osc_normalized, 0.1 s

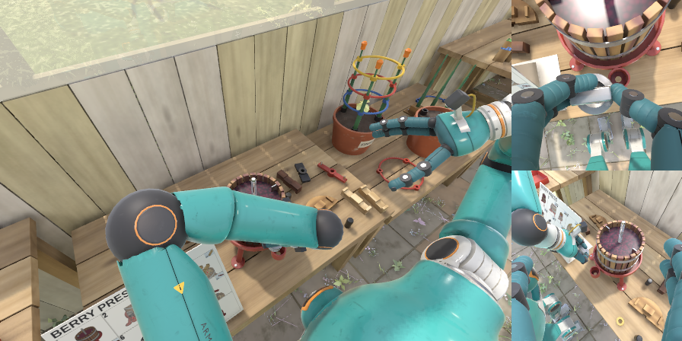R 279 -218 566, 52 66 -54, 78 -62 0, 126, tips 0 -75 146, 12 74 147, -12 74 147. L 359 -30 288, 47 4 -88, -22 -96 -16, 22, tips 0 21 144, 12 -7 142, -12 -30 147. Base. Camera 136 176 905, 56 -35 -75, -54 -84 -1

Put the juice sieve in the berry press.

[0.000, 0.000, 0.000, 0.000, 0.000, 0.000, -1.00, 0.000, 0.000, 0.000, 0.000, 0.000, 0.000, 0.000, 0.000, 0.000, 0.025, -0.054, -0.119, 0.000, -0.008, 0.031, 0.89, 0.000, 0.000, 0.000, 0.000, 0.000, 0.000, 0.000, 0.000, 0.000, 0.000, 0.000, 0.000]
